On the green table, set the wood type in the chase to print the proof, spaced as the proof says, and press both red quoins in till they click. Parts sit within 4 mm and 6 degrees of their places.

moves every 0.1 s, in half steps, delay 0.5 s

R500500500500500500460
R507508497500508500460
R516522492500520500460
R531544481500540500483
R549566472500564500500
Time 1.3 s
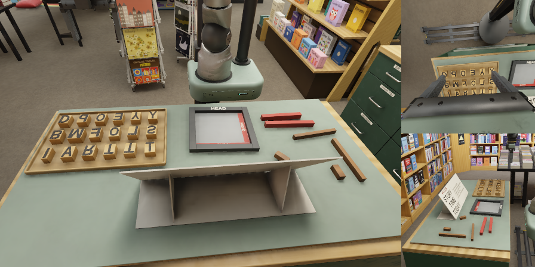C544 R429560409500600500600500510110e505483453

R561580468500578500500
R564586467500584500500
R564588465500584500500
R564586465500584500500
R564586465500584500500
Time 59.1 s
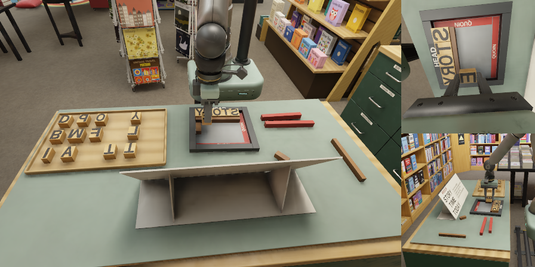C544 R509608381500600500504500400039e514484443

R496504500
R493502498500500500510
R496502500500500500506
hold
hold
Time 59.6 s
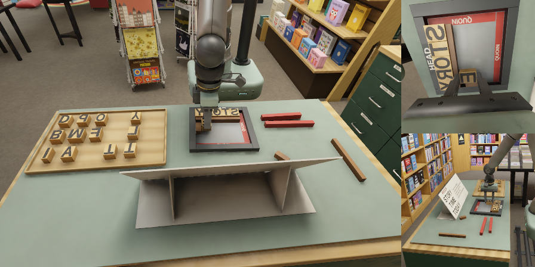C544 R508614381500600500504500400039e512485438

hold
hold
R498482501
R491466499500500500509
R459460492
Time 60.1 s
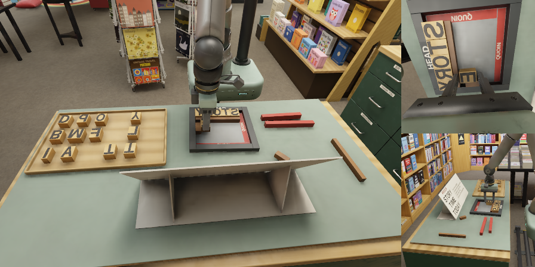C544 R508615381500600500504500400045e512486437

R420464486
R393476483
R382492483
R375500482
R373500482
R374500480
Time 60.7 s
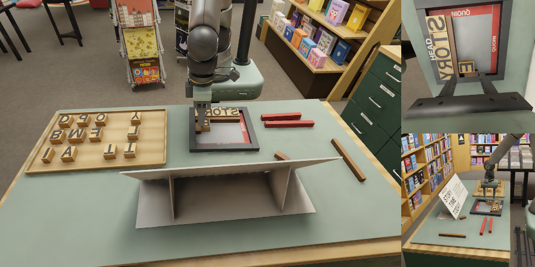C544 R498607379500600500504500400054e511484442

R376502479
R375500482501498502500
R375500482e435532471
R375500482
R377500481498500501500
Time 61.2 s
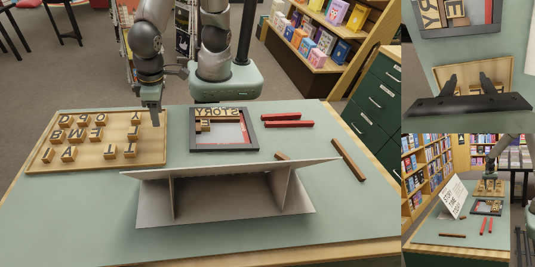C544 R464605374501600500504500400054e499489433

R385500480
R395504485
R421510490
R450516492
R476514494
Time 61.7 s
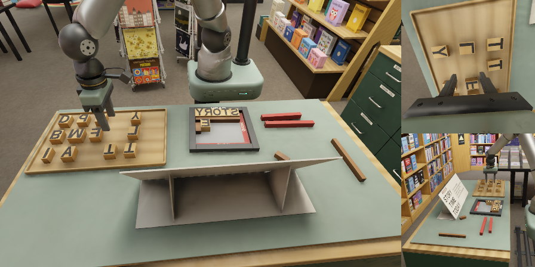C544 R429605368500600500505500400054e481499425

R493508498
hold
R500500500500498500500
R502500499
R502500499500500500500
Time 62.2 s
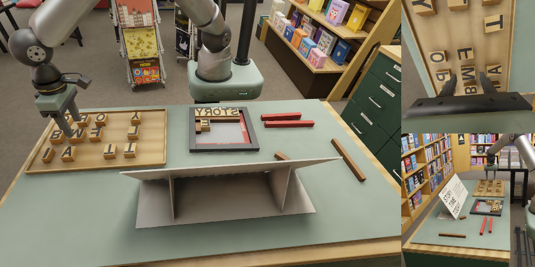C544 R410608365500600500505500400054e470509420

R500502500
R500512500
R503522501500498500500
R502524499
R500522500
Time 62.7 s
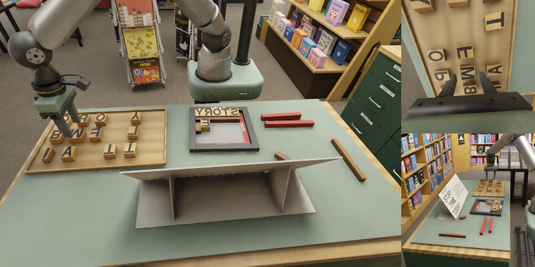C544 R410608365500600500506500400054e470509420

R500516500
R500508500
hold
hold
R500500500500500500476
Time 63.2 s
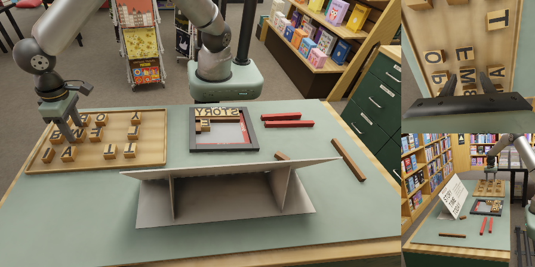C544 R410613365500600500507500400054e469510418

hold
hold
hold
hold
hold
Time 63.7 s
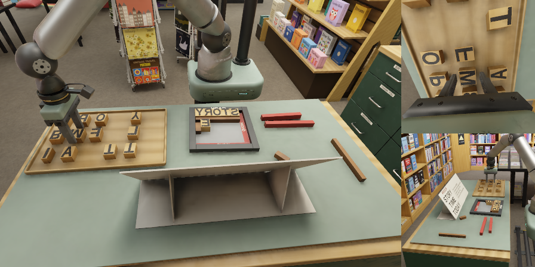C544 R410615365500600500507500400039e468511418

R500486500
R504470500500498500500
R527456504500492500500
R555452509500480500500
R582464511500454500500
R602484514502426499500
R609496516502410499500e539458545
R607498517500406500500
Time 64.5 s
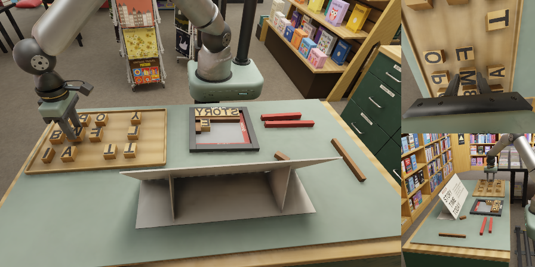C544 R411610366500600500508500400039e471507420

R607498517500404500500
R608500514502402499500
R609500516502402499500
R609500516501402497500
R609500516499402498500
